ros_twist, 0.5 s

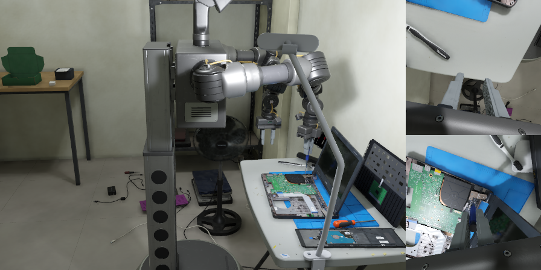R 514 40 139, 1 -1 -100, 84 55 0, 11. L 373 216 115, 0 0 -100, -100 -4 0, 33. Base. Camera 0 -1473 803, 4 93 -36, 100 -4 1

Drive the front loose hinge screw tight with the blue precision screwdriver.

right_twist: {linear: {x: -0.010, y: 0.003, z: -0.006}, angular: {x: -0.05, y: -0.06, z: 2.05}}
right_gripper: {position: 0.000}
left_twist: {linear: {x: 0.000, y: 0.000, z: 0.000}, angular: {x: 0.00, y: 0.00, z: 0.00}}
left_gripper: {position: 0.033}
cmd_vel: {linear: {x: 0.000, y: 0.000}, angular: {z: 0.000}}
